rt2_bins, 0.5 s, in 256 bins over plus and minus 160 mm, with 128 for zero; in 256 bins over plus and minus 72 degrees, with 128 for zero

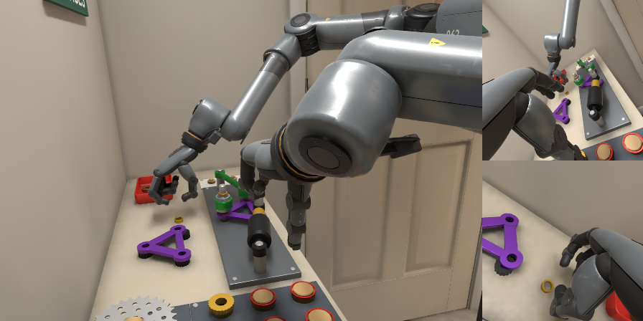R 683 -198 47, -2 12 -99, 100 9 -1, 15, tips 17 24 108, 26 68 109, 6 44 74, -13 40 67. L 518 149 182, 8 -32 -94, -25 91 -33, 96, tips 17 13 122, 29 -106 123, 6 -108 124, -13 -40 67. Base. Camera 602 582 395, -10 -95 -31, -99 12 -5

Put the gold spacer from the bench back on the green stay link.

0 128 128 115 128 128 128 214 128 128 128 128 128 128 128 128 128 128 128 128 128 128 128 128 128 128 0 128 128 128 128 128 128 128 128 128 128 128 128 128 128 128
